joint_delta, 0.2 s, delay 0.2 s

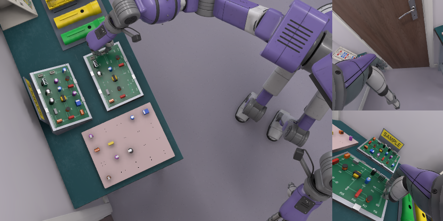R joints 9 56 58 86 56 -73 0, 349 -691 826, 4 -2 -100, 83 -56 4, 4, tips 15 33 124, 16 59 126, 7 45 64, -10 42 58. L joints 123 22 -59 113 60 -115 75, 502 19 1020, 0 0 -100, -100 0 0, 96, tips 15 12 123, 21 -106 124, 4 -106 125, -13 -107 122. Torso joints 300. Base. Camera 639 -280 2048, -18 -9 -98, -53 85 2

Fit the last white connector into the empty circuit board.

R503500494495500505499496t500508498i501492498m500500500r500499501
